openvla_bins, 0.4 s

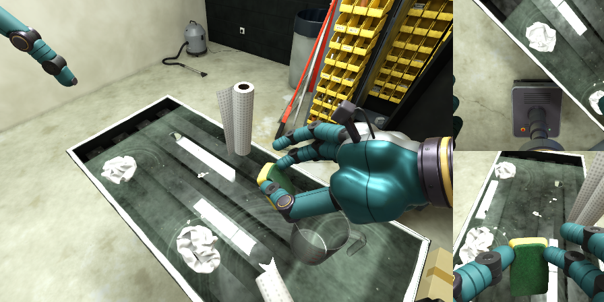R 112 51 455, -59 11 80, 56 -66 50, 42, tips 0 -36 232, 37 57 234, 0 35 235, -37 98 234. L -458 -151 454, 4 69 73, 100 -7 1, 202, tips 0 120 232, 37 -117 234, 0 -117 234, -37 -117 234. Camera 1537, -4 -69 -73

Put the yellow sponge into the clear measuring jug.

186 152 108 149 92 146 35 128 128 128 128 128 128 128 128 128 128 128 128 128 128 128 128 128 128 255 128 128 128 128 128 128 128 128 128 128 128 128
